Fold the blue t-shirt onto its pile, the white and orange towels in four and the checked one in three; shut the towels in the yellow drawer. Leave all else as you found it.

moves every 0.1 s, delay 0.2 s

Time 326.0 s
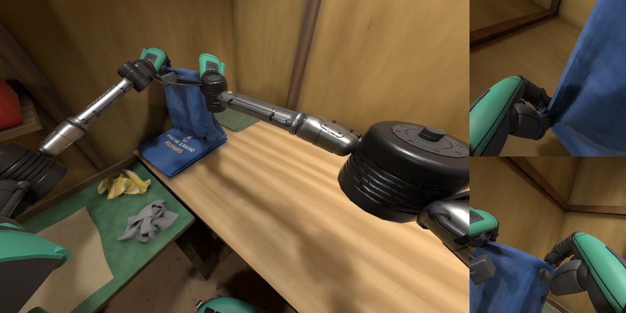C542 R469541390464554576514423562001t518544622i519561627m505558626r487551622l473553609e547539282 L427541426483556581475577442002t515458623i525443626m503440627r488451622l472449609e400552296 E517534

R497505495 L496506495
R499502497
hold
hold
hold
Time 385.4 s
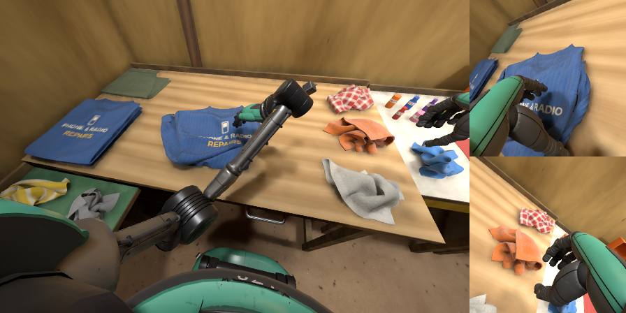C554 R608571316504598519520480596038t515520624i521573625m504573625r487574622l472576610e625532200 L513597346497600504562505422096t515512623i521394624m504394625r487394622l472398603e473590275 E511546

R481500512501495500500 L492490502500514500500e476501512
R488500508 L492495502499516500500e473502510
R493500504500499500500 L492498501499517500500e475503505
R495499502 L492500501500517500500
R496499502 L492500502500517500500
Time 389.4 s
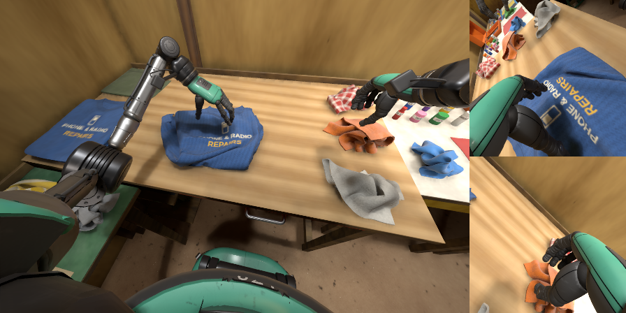C554 R579571332500598520501480598038t515520624i521573625m504573625r487574622l472576610e626535227 L479592356502600500404502528096t515512623i521394624m504394625r487393622l472395602e425573295 E511546

L499499500500501500500
hold
hold
hold
Lt500503499i500496498m500498499
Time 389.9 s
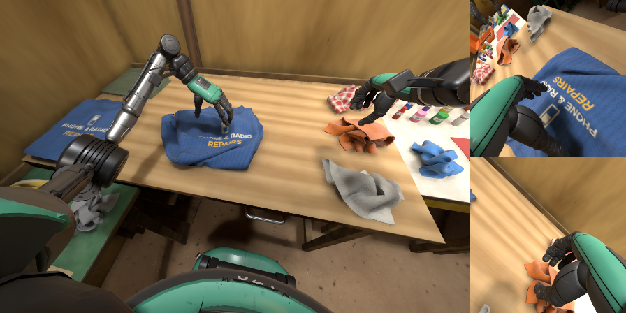C554 R579571332500598520501480598038t515520624i521573625m504573625r487574622l472576610e626535227 L478592356501600500406501533096t515512623i521394624m504394625r487393622l472395602e423570297 E511546

L500500499t499511495i500487493m500492495r500495497l500498499
Lt498518490i500483490m500483490r500489493l500493495
Lt503520486i500479485m500482487r500480486l498485488
Lt500514488i500484486r501485489l498484485
Lt501508492m500491492l499488489
Lt497503497r500493494
Lt500501498l499496495
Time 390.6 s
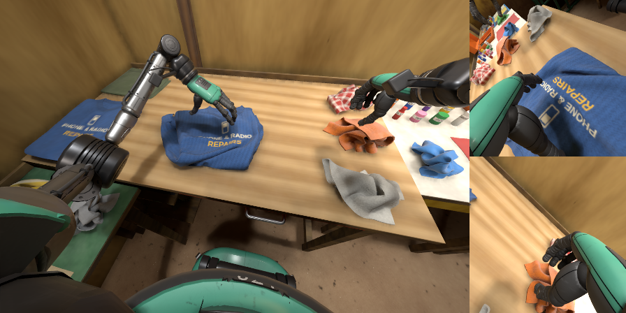C554 R579571332500598520501480598038t515520624i521573625m504573625r487574622l472576610e626535227 L478592356501600500406501533096t516534610i521375612m504375613r487376610l470383592e423570297 E511546

L500500500l499497496
L500503500r500499499
L500506500
L500511500l500499499
L500515500
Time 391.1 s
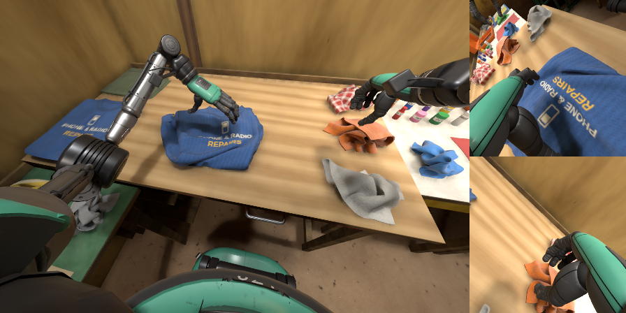C554 R579571332500598520501480598038t515520624i521573625m504573625r487574622l472576610e626535227 L478592356501600500406501533096t515536606i521371607m504370608r487369604l470376584e423570297 E511546

L500518500
L500520499
L500521499
L500521500
L500519500
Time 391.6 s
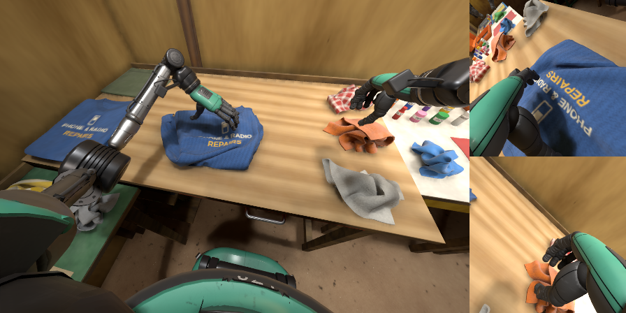C554 R579571332500598520501480598038t515520624i521573625m504573625r487574622l472576610e626535227 L478601356501600499406501533096t515536606i521371607m504370608r488369604l469375583e423573295 E511546

L500516500
L500512499
L500508499
L500504500
hold
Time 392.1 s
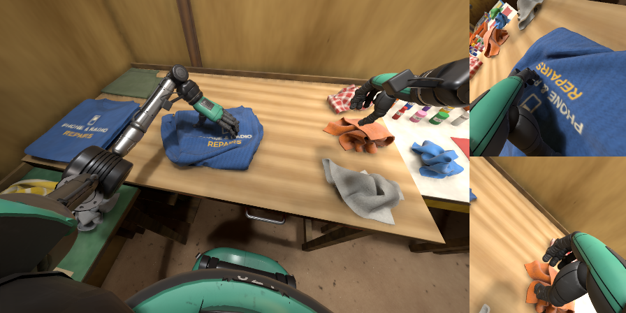C554 R579571332500598520501480598038t515520624i521573625m504573625r487574622l472576610e626535227 L478610356501600500406501533096t515536606i521371607m504370608r488369604l469375583e424576293 E511546

hold
Lm501499500
hold
L500501500500499500500
L500503499500497500500
L500503498500494500500
L500501498500490500500
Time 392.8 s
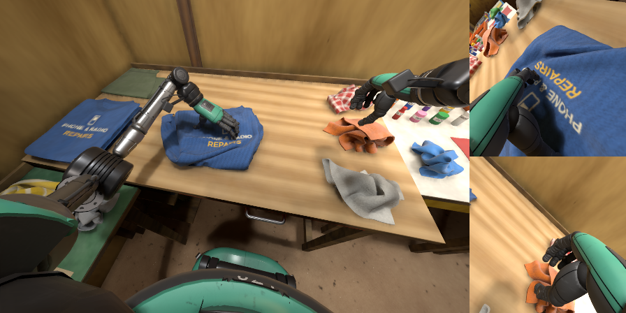C554 R579571332500598520501480598038t515520624i521573625m504573625r487574622l472576610e626535227 L478611356501600500406501533096t515536606i521371607m504369608r488369604l469375583e424576293 E511546

L501500498500487500500m499501500
L501500497500486501500
L500500497500486501500
L501500497500486500500
L501501497500486500500i500499500
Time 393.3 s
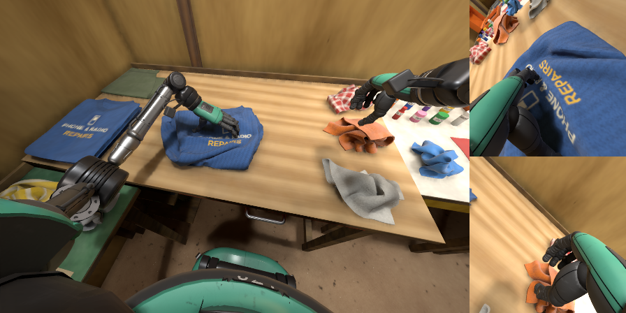C554 R579571332500598520501480598038t515520624i521573625m504573625r487574622l472576610e626535227 L478612355501600500401501515096t515536606i521370607m504369608r488369604l469375583e420579289 E511546

L500501497500486500500
L500500498500486500500m499501500
L501500498500486500500
L501500497500485500500i500501500
L501500497501485500500t500500501
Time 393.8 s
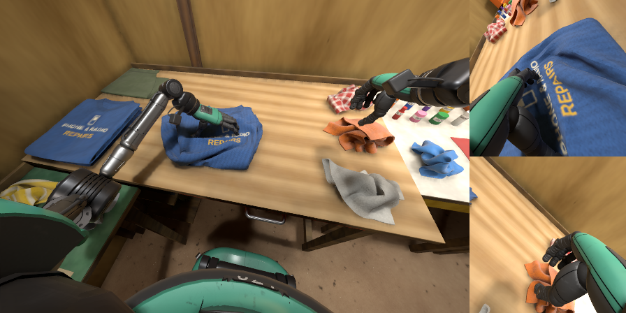C554 R579571332500598520501480598038t515520624i521573625m504573625r487574622l472576610e626535227 L478612354501600500401501489096t515536606i521369607m504370608r488369604l469375583e416583283 E511546

L500500497501486500500
L500500497500486500500m500500501
L501500497499486500500t501500500
L501500497500486500500
L501500497500486501500t502500500
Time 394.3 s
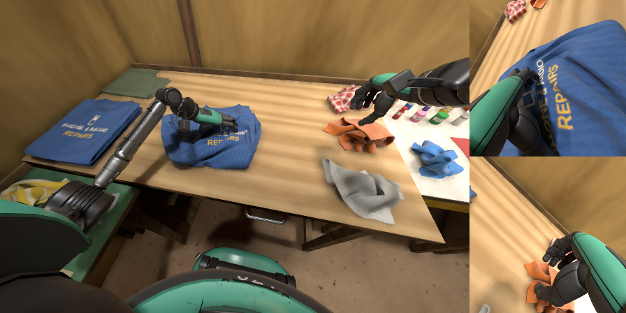C554 R579571332500598520501480598038t515520624i521573625m504573625r487574622l472576610e626535227 L479612353501600501407502463096t514536607i521370607m504370608r488369604l469375583e413586277 E511546

L501500497500485500500
L501500497500485500500
L500500497500486500500
L500500497500486500500
L501501497500486500500
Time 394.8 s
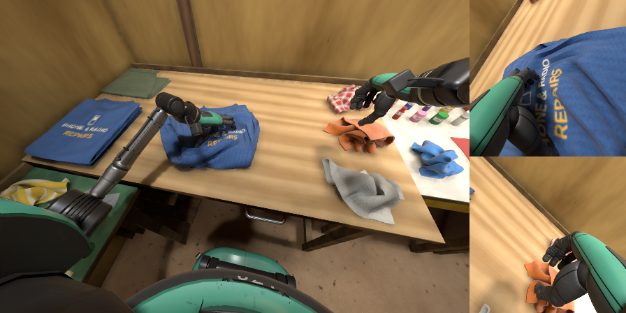C554 R579571332500598520501480598038t515520624i521573625m504573625r487574622l472576610e626535227 L479612351501600501421501439096t515536606i521370607m504370608r488369604l469375583e412588272 E511546

L501500497500486500500
L501500497500486501500t502500499m500499499
L501500497500485501500
L501500497500486500500
L501500497500487500500
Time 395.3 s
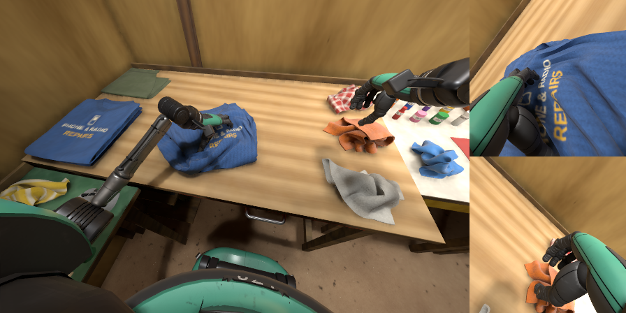C554 R579571332500598520501480598038t515520624i521573625m504573625r487574622l472576610e626535227 L479612350501600501439501421096t515536606i521370607m504370608r488369604l469375583e413591269 E511546

L501500498500488500500r499500501
L500500499500491500500m499501501
L500500499500495500500
Lt501500501r499501500
L500500499500499500500
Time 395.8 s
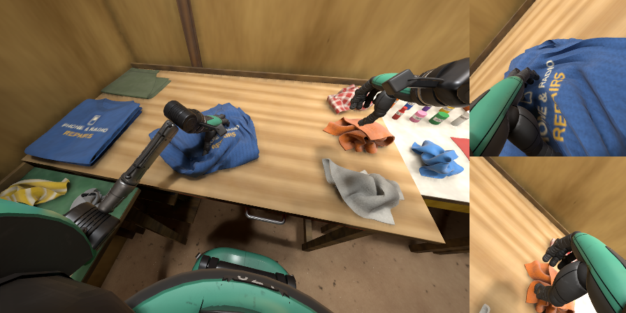C554 R579571332500598520501480598038t515520624i521573625m504573625r487574622l472576610e626535227 L480612348501600501458501409096t516536606i521370607m504369608r487369605l469375583e416593267 E511546

hold
hold
hold
Lt501500500m500501500e497497502
L501500500t500501500e484487508
Lt500501500r501500500e474477515
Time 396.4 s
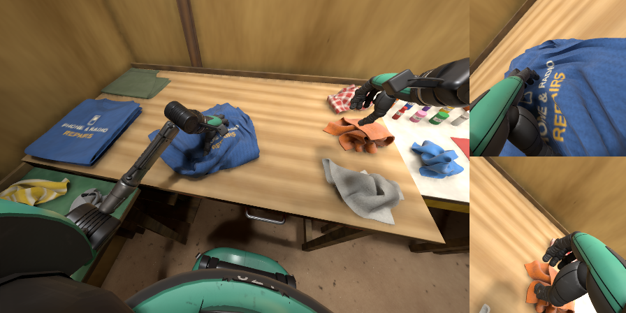C554 R579571332500598520501480598038t515520624i521573625m504573625r487574622l472576610e626535227 L480612348501600501460501408096t516536606i521370607m504369608r487369604l469375583e416594267 E511546

Lt501500500e471471517
L499501500500500500500t501499500m501500500e473469517
Re500496499 Le477468516
Le481469515
Lt500499500e484469514
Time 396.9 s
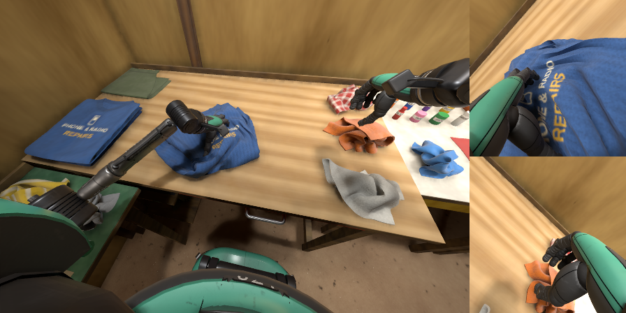C554 R579571332500598520501480598038t515520624i521573625m504573625r487574622l472576610e626535227 L480612348500600501460501408096t515537606i521370607m504370608r488369604l469375583e404582274 E511546

Lm500500501e487470513
L500500499e490471512
Le492473511
L499500500e494476509
Le497485505
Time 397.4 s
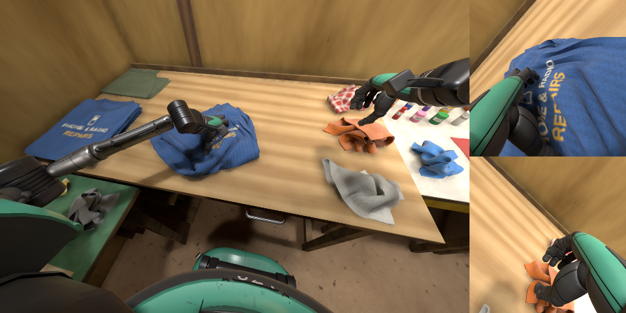C554 R579571332500598520501480598038t515520624i521573625m504573625r487574622l472576610e626534227 L480612348500600501460501408096t515536606i521370607m504369608r488369604l469375583e396566281 E511546

hold
hold
L500501499t500501500
hold
L500500500500499500500t500501499r499500500
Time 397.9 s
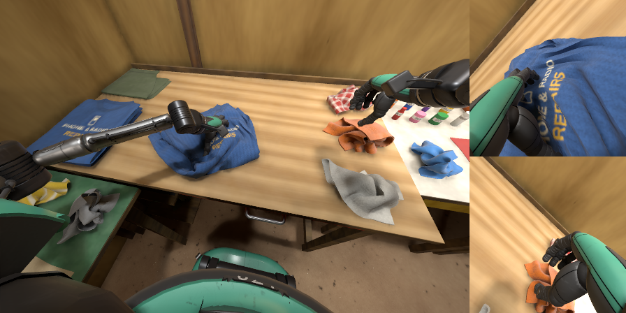C554 R579571332500598520501480598038t515520624i521573625m504573625r487574622l472576610e626534227 L480612348500600501460501408096t515536606i521370607m504369608r488369604l469375583e395559284 E511546

L500500499500497500500
L500500498500495500500m499501499
L500500498500492500500
L501500497500489500500m499501500
L501500497500487500500
L501500496500486500500t501501500
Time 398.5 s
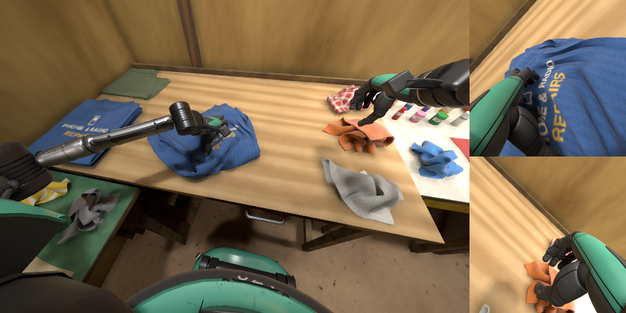C554 R579571332500598520501480598038t515520624i521573625m504573625r487574622l472576610e626534227 L480612348500600501466501406096t514537605i521370607m504370608r487369604l469375583e395560284 E511546

L501500496500485500500
L501500496500485500500
L501500496500486501500
L502500496500486501500t502500498
L501500496500486500500
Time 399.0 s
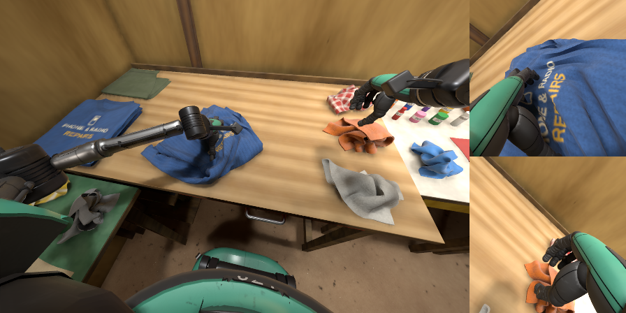C554 R579571332500598520501480598038t515520624i521573625m504573625r487574622l472576610e626534227 L480612346501600501492502400096t514537606i521370607m504370608r487369604l469375583e399564286 E511546

L501500496500486500500t501500498e510505506
L501500496500486500500t500501498e511505507
L501500496500485501500t501502498m500500501e513506507
L501500496500485501500
L501500496500486500500
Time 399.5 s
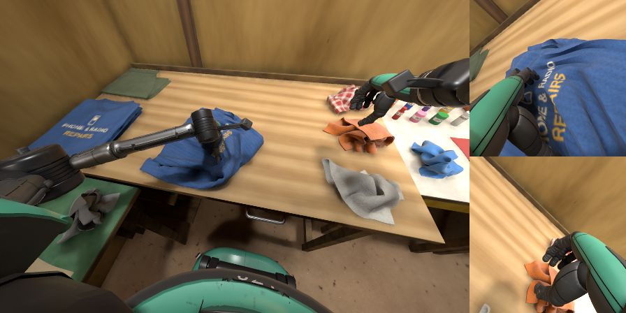C554 R579571332500598520501480598038t515520624i521573625m504573625r487574622l472576610e626534227 L481612344500600502517501402096t514536606i521370607m504370608r487369604l469375583e404567288 E511546

L501501496500486500500t502502498
L501500496500486500500m499500500
L501500496500486500500
L501500497500485500500t502502498
L501500497500485500500
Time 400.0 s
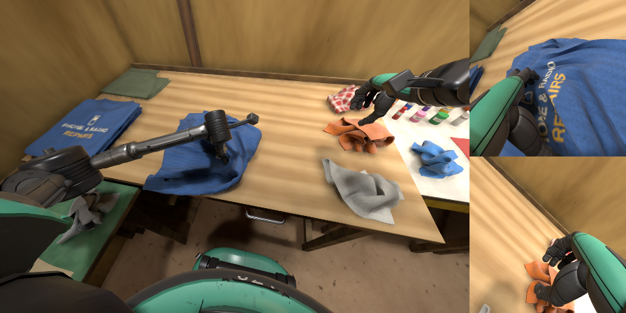C554 R579571332500598520501480598038t515520624i521573625m504573625r487574622l472576610e626534227 L482612342500600502543502410096t514537605i521370607m504369609r487369604l469375583e411571291 E511546

L501500496499486501500t502502498
L502501496499486500500t502502498e512497508
L502501496500486500500e507480517
L501500496500486500500e505468523
L500500496500486500500m500501500e506468521
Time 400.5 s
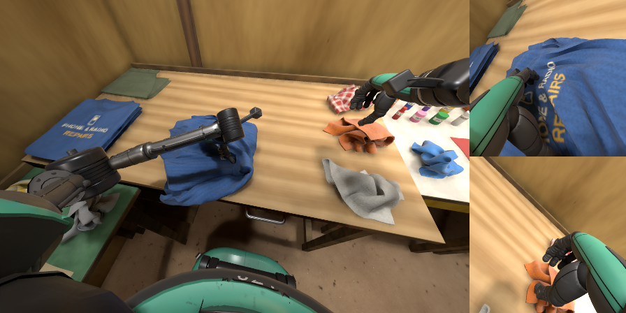C554 R579571332500598520501480598038t515520624i521573625m504573625r487574622l472576610e626534227 L482612340499600501565501424096t515537605i521370607m504369608r487369604l469375583e418573293 E511546

L500500497500487500500e508474516
L500500497499489500500e508481511
L500500498499492500500e506488507
L500499499500495500500
hold
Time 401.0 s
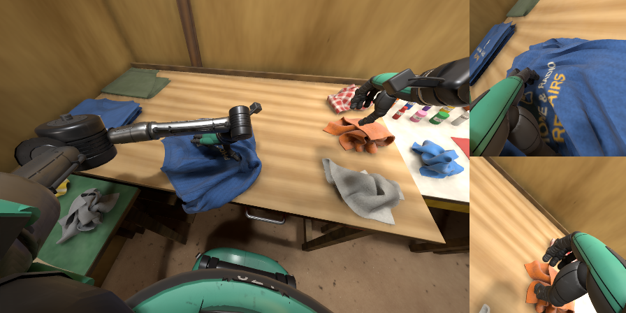C554 R579570332500598520501480598038t515520624i521573625m504573625r487574622l472576610e626534227 L483612338499600501581501441096t515537605i521370607m504370608r487369604l469375583e421559302 E511546

Lt501501498
hold
Lt500501498
hold
Lt501502498
L500501500
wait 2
L501501501500499500500e502495502
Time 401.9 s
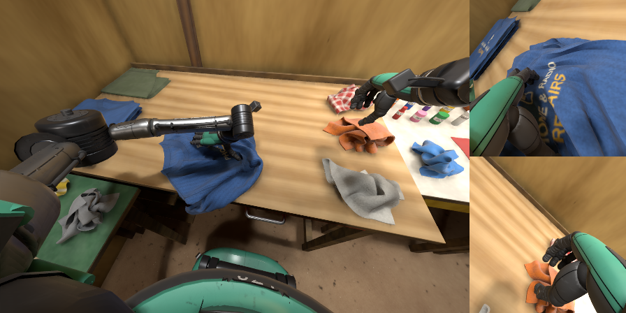C554 R579570332500598520501480598038t515520624i521573625m504573625r487574622l472576610e626534227 L483612337499600501583501445096t515537605i521370607m504370608r487369604l469375583e422557303 E511546

L501502503e504492504
L502502508500497500500e506490505
L503501513500496500500e509489507
L504501518500495500500e512487507
L503501520500494500500e514488507
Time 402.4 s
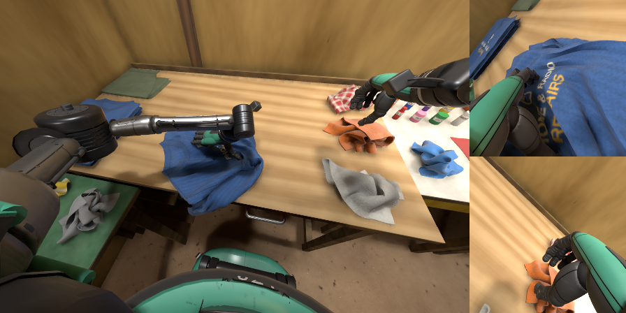C554 R579571332500598520501480598038t515520624i521573625m504573625r487574622l472576610e626534228 L483613339499600501584501446096t514537605i521370607m503370608r487369604l469375583e424555305 E511546

L504500520500494500500m501500500e515488507
L504501520500494500500t502502498e515493506
L504501520500494500500
L504501520500494500500
L504500520501494500500m501500501
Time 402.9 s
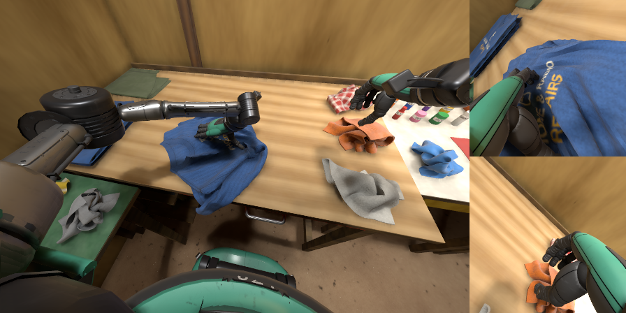C554 R579571332500598520501480598038t515520624i521573625m504573625r487574622l472576610e626534228 L485612349499600500589501455096t514537605i521370607m503370608r487369604l469375583e431549308 E511546

L504501520501494500500
L504501519500495500500t502502499
L504501519500495500500
L504501518501495500500
L504501516501495500500
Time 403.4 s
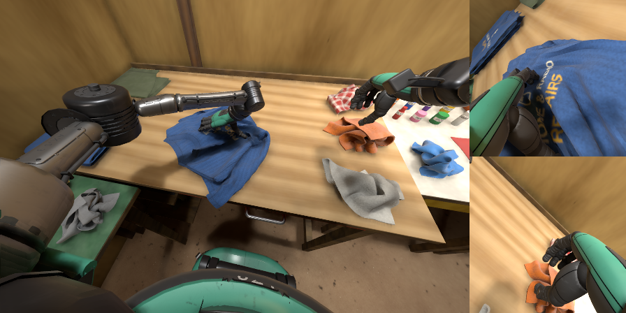C554 R579570332501598520501480598038t515520624i521573625m504573625r487574622l472576610e626534227 L487612359499600500594501465096t515537605i521370607m504369608r487369604l469375583e439549309 E511546

L503501512t502501498
L501501508500498501500m501501500
L500501504
hold
Lm501501501
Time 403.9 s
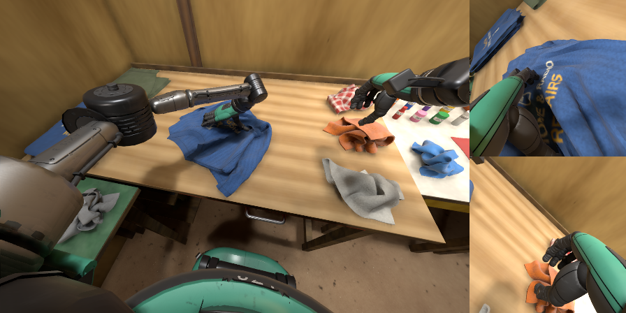C554 R579570332500598520501480598038t515520624i521573625m504573625r487574622l472576610e626534227 L489612366499600500596501472096t515537605i521370607m504369608r487369604l469375583e447549309 E511546

hold
L500501500
L499498500
L499493501500500500500
L497485501m500501500
L495475501t501501498m499500499e492485502
L492470501500502500500t500500501
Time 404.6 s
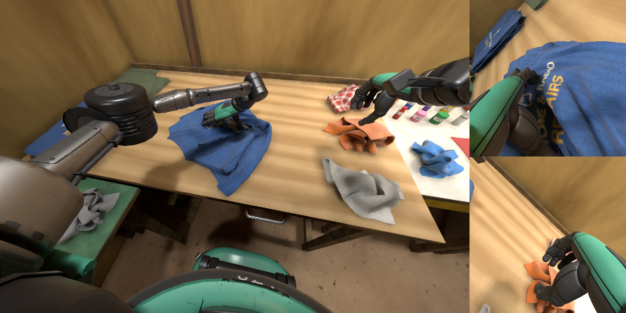C554 R579570332500598520501480598038t515520624i521573625m504573625r487574622l472576610e626534227 L489611367499600500596501472096t515537605i521370607m505370609r487369604l469375583e447549309 E511546

L488470502501505500500
L483477503501509501500
L479484504501514501500
L477489504501517501500
L475491504502517501500
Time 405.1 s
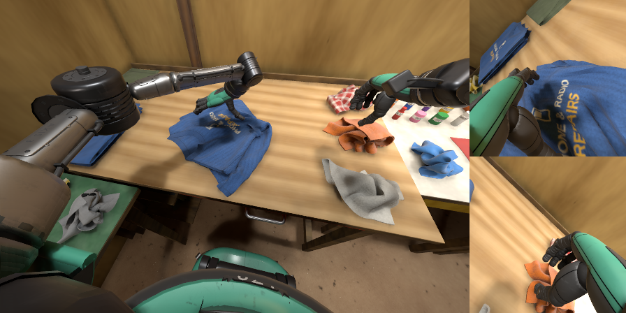C554 R579571332500598520501480598038t515520624i521573625m504573625r487574622l472576610e626534227 L483598368498600502594502465096t516537606i521370607m504370608r487369604l469375583e438542310 E511546

L475491504502517501500
L476490505502517501500e466490490
L476491505502517501500e467490488
L475491504502517501500e466492485
L475491504502517501500
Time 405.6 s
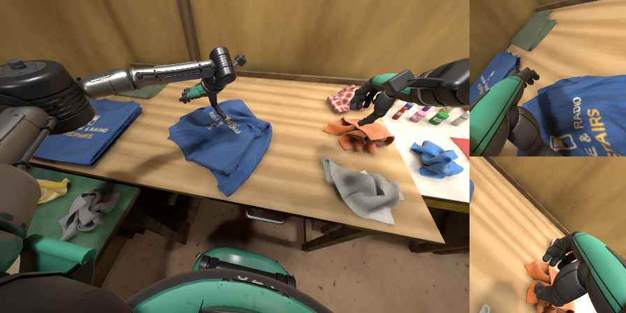C554 R579571332500598520501480598038t515520624i521573625m504573625r487574622l472576610e626534227 L471592371497600506578506438096t516537606i521370607m504370608r487369604l469375583e420537306 E511546

L475491504502517501500
L476491504502517501500
L476491504502517501500
L475490505502517501500
L475490505502517501500
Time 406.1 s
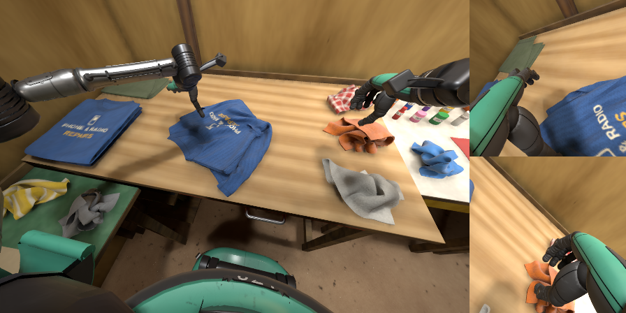C554 R579571332500598520501480598038t515520624i521573625m504573625r487574622l472576610e626534227 L457588373498599510554510416096t516537606i521370607m504370608r487369604l469375583e402534297 E511546

L475491505502517501500
L476491505502517501500
L475491505502517501500
L475491505502517501500
L475491504502517501500
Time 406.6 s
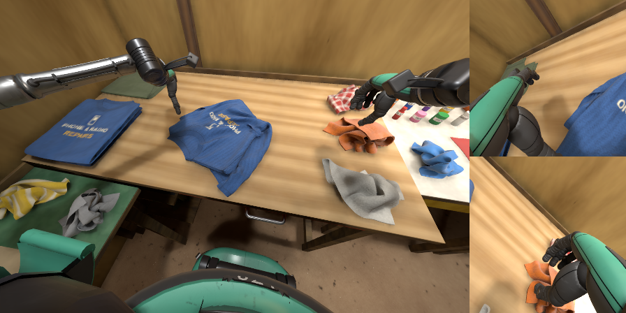C554 R579571332500598520501480598038t515520624i521573625m504573625r487574622l472576610e626534227 L444583376499599514524514404096t516537606i521370607m504370608r487369604l469375583e389533285 E511546

L475491504502517500500
L476491505502516500500
L478491505502514501500
L483493503502512501500
L488495502502508500500
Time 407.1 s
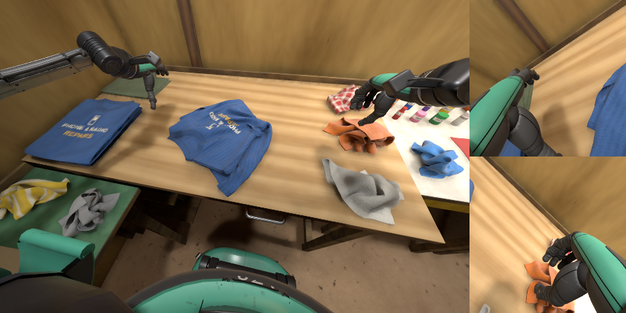C554 R579571332500598520501480598038t515520624i521573625m504573625r487574622l472576610e626534227 L431578379503598518493518402096t516537606i521370607m504370608r487369604l469375583e382533274 E511546

L493497501501504500500
L498499501500502500500
hold
L500500500
hold
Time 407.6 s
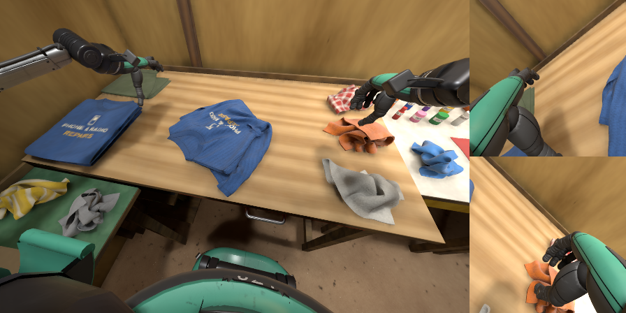C554 R579571332500598520501480598038t515520624i521573625m504573625r487574622l472576610e626534227 L426576380504598520480520404096t516537606i521370607m504370608r487369604l469375583e380533271 E511546

Lt500499501i500501502
Lt500495506i500506507m500503504r500501502l500500501
Lt501488511i500511511m500510510r500507506l500503504
Lt502482513i500518513m500514512r500513511l501509510
Lt501481511i500516510m500516512r500516512l502516515
Lt501486507i500513507r500517511
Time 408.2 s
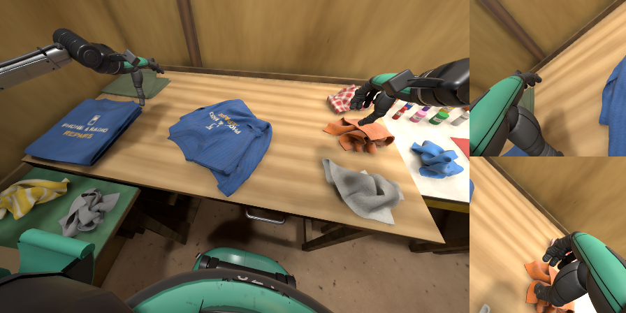C554 R579571332500598520501480598038t515520624i521573625m504573625r487574622l472576610e626534227 L426576380504598519480520404096t516529614i521377615m504375614r487373608l469377586e380533271 E511546

Li500508504m500511506
Lt499497501m500507503r500508504l500503503
Lt498499500i500502501l500504503
R497500500t500497500i500503500m500503500r500503500l500503500 L500500499500501500500t498494501i500506501m500507500r500508501l501508505
R492501499 L501501498500502501500t499488501i500511501m500511499r500512500l501511506
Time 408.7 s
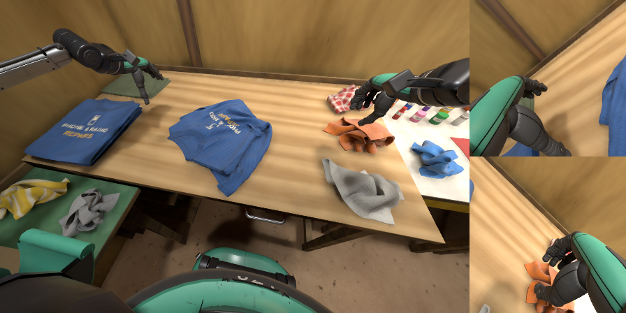C554 R579571332500598520501480598038t515520624i521573625m504573625r487574622l472576610e626534227 L426576380504598519480520404096t517512623i521394624m504393625r487392621l471391599e380533271 E511546

R484503499499500500500 L501502497499505501500t500484501i500512501m500511500r500512500l501509505
R474505499 L502504496499508501500t500486500i500512500m500512500r500511500l500508504
R466507499498501500500 L503505495499510501500t500487500i500512500m500513500r500512500l500507503
R461507498497501500500 L504506493498511501500t500487500i500511500m500512500r500512500l500509503
R458507498497501500500 L503506493498512502500t500494500i500512500m500512500r500512500l500511502
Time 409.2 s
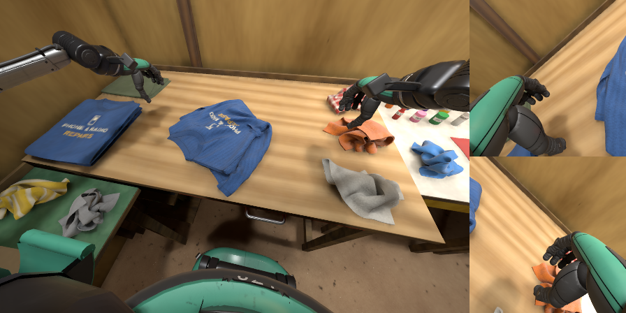C554 R570572332500598519501481598043t515518624i521576625m504576625r487577622l472579610e625535232 L426577379504598518471519406071t515495624i521410625m504408625r487408622l472405607e380533271 E511546

R458508498498501501500e487502533 L503506493498512502500t500496500i500505500m500505500r500505500l500512501
R458508498498501500500e486501533 L504506493498512502500t500497500i500505500m500505500r500505500l500504500
R459507498498501500500 L504506493498512501500m500503500l500503499
R458508498497501500500 L504506493498512501500t500501500i500501500m499500500l500502500
R458509498497501500500 L504506493498512502500t500494500i500504500m500502500
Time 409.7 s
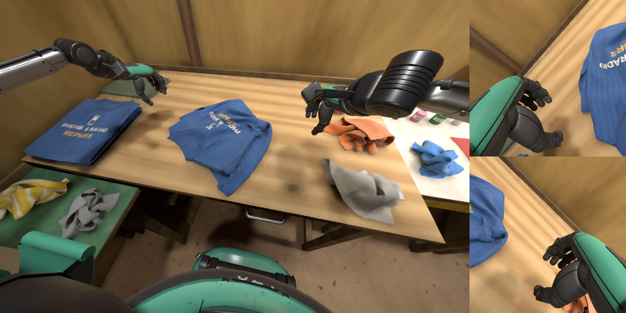C554 R548577330500599514503486599043t515517624i521576625m504576625r487577622l472579610e619536248 L428580375504599514450514414048t515485624i521422625m504421625r487421622l472419610e380534271 E511546

R458508498498501500500 L504506493498512502500t500499500i500501500l500501500e502497505
R458508498498501501500 L504506493498512502500t500495500i500503500
R459508498498501501500e469502530 L504505493498512502500t500501500i500499500
R459508497498501500500e468501528 L504507492498513501500
R458507498498501500500e466502526 L504506493498513501500
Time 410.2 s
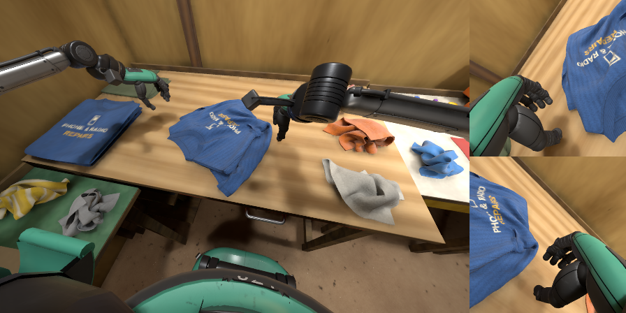C554 R526581329500600509506491599043t515517624i521576625m504576625r487577622l472579610e606539267 L430584371503600509432509427042t515481624i521425626m504424625r487423622l472421609e381533272 E511546

R458508498497501500500e464504524 L504506493498512502500
R458509498497501500500e463504522 L505506493498512502500
R459508497498501501500 L504506493498512502500
R459507498498501501500 L504506493498512502500
R458508498498501500500 L504506493498512502500
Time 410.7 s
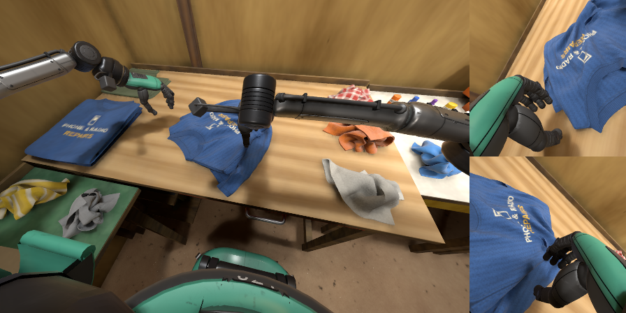C554 R503586328501600504508496600043t515517624i521576625m504576625r487577622l472579610e587541281 L433587367502600505417504445044t515483624i521424626m504424625r487423622l472421609e382534275 E511546

R458508498498501500500 L504506493498512501500
R459508497498501501500e460503508 L504506493498512501500
R460508497498501501500e461502506 L504506493498512502500
R460508498498501500500e460503504 L505506493498512502500
R465510498e465505501 L504509494498510502500
